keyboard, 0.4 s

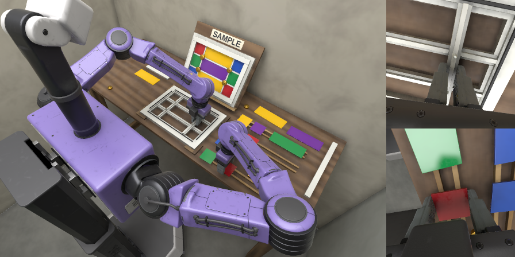R 131 796 442, 1 100 0, 64 0 77, 54. L 18 790 667, -9 99 8, 77 11 -63, 15. Base. Camera 819, 0 79 62, 100 0 0

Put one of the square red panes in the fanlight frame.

R> x10 L> a2 f6 w2 k3 l4 x15
